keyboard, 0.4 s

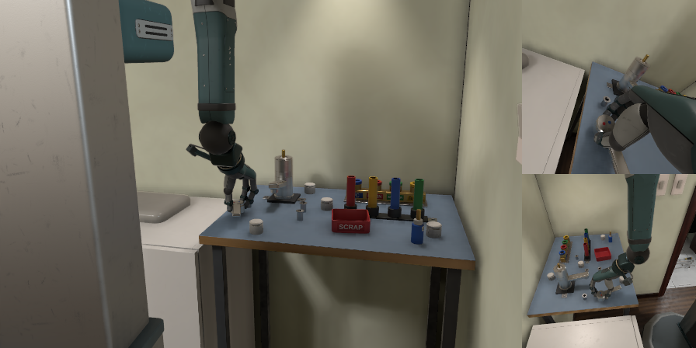R -70 351 1102, -17 97 17, 66 -2 75, 30, tips 16 23 124, 21 69 125, 4 68 125. Base. Camera 1231, -1 24 97, 100 3 0

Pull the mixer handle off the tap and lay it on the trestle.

> f9 e1 j1 x15
